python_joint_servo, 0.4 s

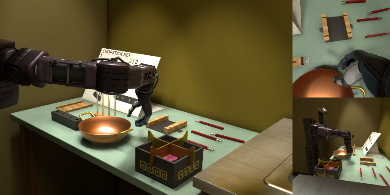R joints 32 91 -40 104 97 -71 76, 384 -376 82, -14 68 -72, 45 -61 -66, 27, tips 13 19 104, 17 59 105, 3 59 105, -11 60 102, -23 61 92. Torso joints 619. Base. Camera -622 -954 502, 85 44 -28, 47 -88 2
arm.servo_j([0.552, 1.587, -0.695, 1.813, 1.687, -1.235, 1.326])
arm.gripper.move(0.027)
arm.move_thumb(0.013, 0.019, 0.104)
arm.move_index(0.017, 0.059, 0.105)
arm.move_middle(0.003, 0.059, 0.105)
arm.move_ring(-0.011, 0.060, 0.102)
arm.move_little(-0.023, 0.061, 0.092)
torso.move(0.619)
base.move(0.000, 0.000, 0.000)

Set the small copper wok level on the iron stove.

arm.servo_j([0.503, 1.599, -0.746, 1.854, 1.670, -1.127, 1.349])
arm.gripper.move(0.014)
arm.move_thumb(0.013, 0.025, 0.104)
arm.move_index(0.017, 0.050, 0.105)
arm.move_middle(0.003, 0.050, 0.105)
arm.move_ring(-0.011, 0.049, 0.103)
arm.move_little(-0.023, 0.052, 0.092)
